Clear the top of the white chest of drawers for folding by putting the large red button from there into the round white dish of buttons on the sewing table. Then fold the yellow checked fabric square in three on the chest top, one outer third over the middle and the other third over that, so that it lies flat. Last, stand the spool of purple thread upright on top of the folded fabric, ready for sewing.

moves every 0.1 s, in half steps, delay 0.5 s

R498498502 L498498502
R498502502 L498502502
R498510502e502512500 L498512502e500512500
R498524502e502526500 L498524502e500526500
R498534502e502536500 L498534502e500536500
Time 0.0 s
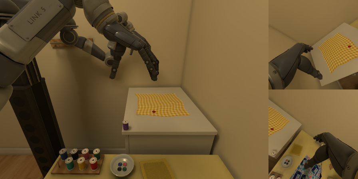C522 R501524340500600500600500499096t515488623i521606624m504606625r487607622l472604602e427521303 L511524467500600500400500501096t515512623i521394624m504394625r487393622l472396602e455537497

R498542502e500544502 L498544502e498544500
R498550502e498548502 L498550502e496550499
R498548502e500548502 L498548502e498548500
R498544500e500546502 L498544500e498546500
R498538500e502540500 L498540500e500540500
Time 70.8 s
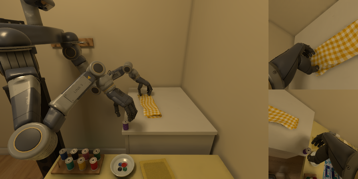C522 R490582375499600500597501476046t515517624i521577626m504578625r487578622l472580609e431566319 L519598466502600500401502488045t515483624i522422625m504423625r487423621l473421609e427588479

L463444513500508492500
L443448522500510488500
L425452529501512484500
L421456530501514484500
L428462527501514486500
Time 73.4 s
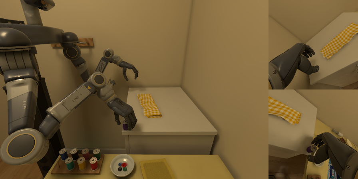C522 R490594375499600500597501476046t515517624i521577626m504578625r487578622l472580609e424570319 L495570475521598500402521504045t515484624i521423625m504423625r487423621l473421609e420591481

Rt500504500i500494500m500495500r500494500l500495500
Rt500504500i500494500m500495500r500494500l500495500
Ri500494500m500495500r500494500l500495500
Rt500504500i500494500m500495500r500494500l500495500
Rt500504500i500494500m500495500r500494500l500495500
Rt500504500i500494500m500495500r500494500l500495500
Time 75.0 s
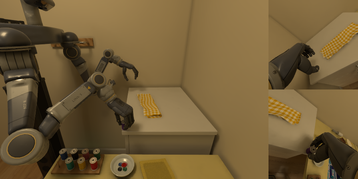C522 R490594375499600500597501476022t515523625i521563626m504558626r487554622l472559609e424571319 L495570475521598500402521504045t515484624i521423625m504423625r487423621l473421609e420591481

Rm500497499
Rt501509498
R498494502
R500476502
R501456506
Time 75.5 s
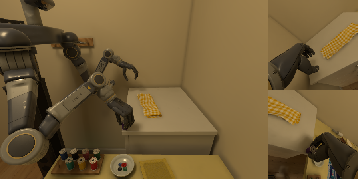C522 R490594375499600500597501476020t515526624i521562626m504559625r487554622l472557609e424571319 L495570475521598500402521504045t515484624i521423625m504423625r487423621l473421609e420591481

R510450524
R522456545
R536474568e579472544
R547492586e583472558
R549498597e578474572
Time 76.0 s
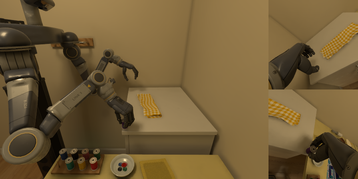C522 R490590375499600500597501476019t515526624i521562626m504559625r487554622l472557609e425570319 L495570475521598500402521504045t515484624i521423625m504423625r487423621l473421609e420591481

R550498599500500498500i499493498e569476578
R551498597t502510498i499492498e560472581
R549498597t502512497e552470581
R551498597e545470586
R551498595i500491497e538468589
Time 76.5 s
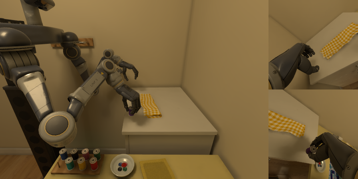C522 R499583392499600500597501476019t515526624i521562626m504559625r487554622l472557609e444563329 L495570475521598500402521504045t515484624i521423625m504423625r487423621l473421609e420591481

R549498593e530466589
R546500588e522466586
R536516566
R523530541
R511536516
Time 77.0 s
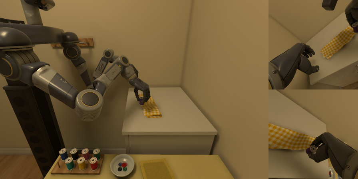C522 R513583418499600500597501476019t515527624i521562626m503559625r487554622l472557609e460555352 L495570476521598500402521504045t515484624i521423625m504423625r487423621l473421609e419591481

R502534502t501509498i499492497
R498528498t501508499i499493498
R498522498
R496512497m501499499
Rm501499500
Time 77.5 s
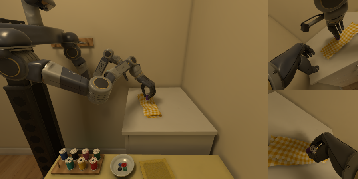C522 R523587437499600500597501476019t515526624i522562626m504559625r487554622l472557609e465549372 L495570476521598500402521504045t515484624i521423625m504423625r487423621l473421609e420591481

hold
hold
hold
Rt501506498i500495498
Rt500502500i500498500m500499500
